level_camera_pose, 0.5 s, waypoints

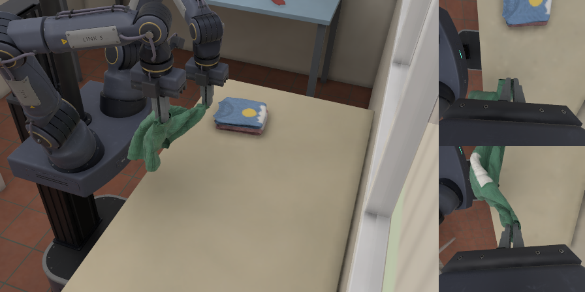R -121 638 839, 1 100 -1, 93 -1 -36, 4. L -23 774 1092, 1 100 0, 93 -1 -36, 4. Base. Camera 996, 1 65 76, 100 -2 0
R470659460501600499593499464004 L494693523501600500593499464004 B500500500

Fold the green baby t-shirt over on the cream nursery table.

R466653461500600500593500464007 L491687524500600500593500464006
